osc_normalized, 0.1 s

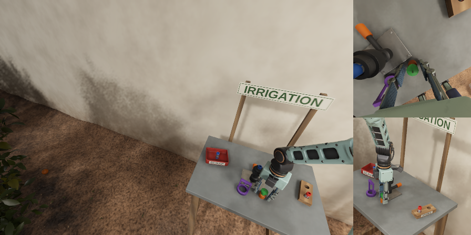R 515 -45 811, 0 -2 -100, -33 -94 1, 47. Base. Camera -1 173 1555, 72 34 -61, 43 -90 0

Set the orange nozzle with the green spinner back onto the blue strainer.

[0.001, 0.001, -0.005, 0.000, 0.000, 0.000, 0.32, 0.000, 0.000, 0.000]
